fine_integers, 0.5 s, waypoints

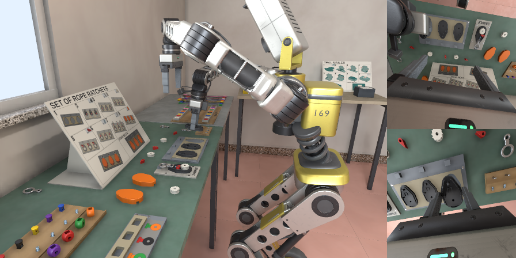R 408 -46 85, 14 1 -99, 9 -100 0, 49. L 452 89 269, 0 0 -100, 0 100 0, 110. Base. Camera 89 1001 425, 28 -91 -31, -96 -29 0
40826,-4628,8484,-31231,-1388,-2157,4916,45208,8874,26884,-6,31414,-1,11000,0,0,0

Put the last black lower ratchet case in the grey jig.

40817,-4637,5301,-31231,-1384,-2157,4338,45212,8875,26880,-7,31415,-2,11000,0,3,-6
